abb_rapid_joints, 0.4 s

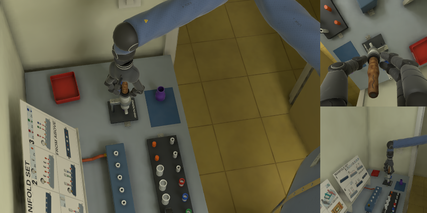R joints 103 24 -109 87 -77 13 145, 854 -100 959, 0 0 -100, 99 13 0, 33, tips 0 -28 177, 15 27 178, -15 27 178. Torso joints 689. Base. Camera 364 720 2558, 19 -45 -87, -88 -47 5
MoveAbsJ [103.3,23.7,-109.0,86.8,-77.2,12.6,144.8], vmax, fine, tool0;
g_MoveTo 32.8;
Set_thumb [0.0,-27.9,176.7];
Set_index [15.2,27.5,177.9];
Set_middle [-15.2,27.3,177.8];
Set_torso [688.6];
Set_base [0.0,0.0,0.0];

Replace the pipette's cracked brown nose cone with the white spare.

MoveAbsJ [103.9,23.5,-110.1,86.7,-76.3,13.5,144.5], vmax, fine, tool0;
g_MoveTo 26.8;
Set_thumb [0.0,-27.5,176.3];
Set_index [15.2,21.4,177.8];
Set_middle [-15.2,21.1,177.8];
